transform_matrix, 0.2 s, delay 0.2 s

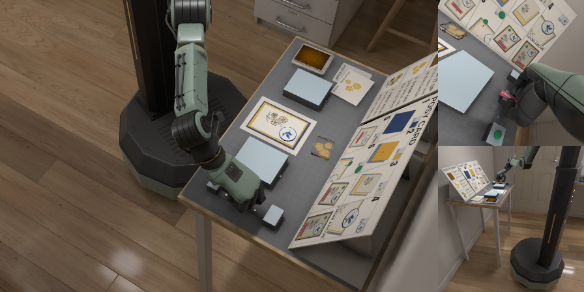R 677 -247 850, 0 0 -100, 91 41 0, 2, tips 22 41 129, 24 71 130, 8 52 85, -13 49 75. Base. Camera 1178 -664 2079, -45 31 -84, 56 83 1
matrix: -0.407 0.914 0.000 0.677 0.914 0.407 0.004 -0.247 0.004 0.002 -1.000 0.850; gripper: 0.002; thumb: 0.022 0.041 0.129; index: 0.024 0.071 0.130; middle: 0.008 0.052 0.085; ring: -0.013 0.049 0.075
base: 0.000 0.000 0.000

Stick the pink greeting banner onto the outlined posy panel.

matrix: -0.407 0.913 0.001 0.653 0.913 0.407 0.004 -0.221 0.003 0.002 -1.000 0.868; gripper: 0.000; thumb: 0.023 0.044 0.127; index: 0.024 0.068 0.129; middle: 0.008 0.052 0.080; ring: -0.013 0.050 0.071
